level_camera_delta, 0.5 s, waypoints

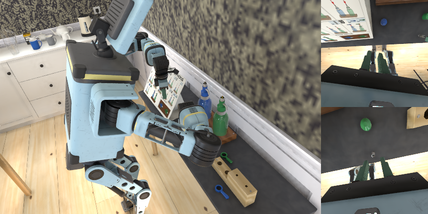R 54 852 805, 1 100 -1, 40 -1 -92, 34. L -57 722 1052, 0 100 1, 12 1 -99, 20. Base. Camera 941, -7 61 79, 99 11 0

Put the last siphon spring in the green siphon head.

R499544504500500500500 L500500500 B500500500
